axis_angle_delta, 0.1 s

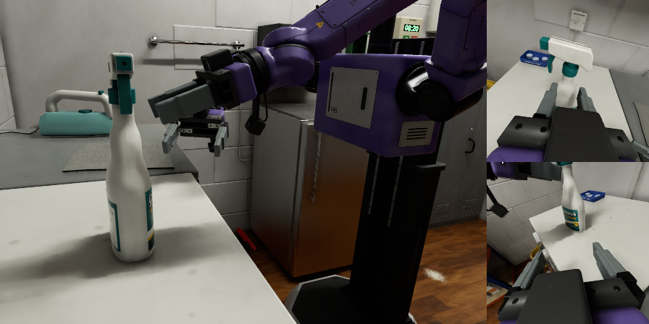R 601 123 93, 44 84 -32, 88 -47 0, 94. L 681 299 199, 94 6 -34, 7 -100 0, 41. Camera 749 767 272, -36 -88 -30, -93 36 4

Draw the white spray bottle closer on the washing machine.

right position: 0.0 0.0 0.0
left position: 4.1 0.5 -0.3; rotation: -0.04 0.00 -1.00 0.9
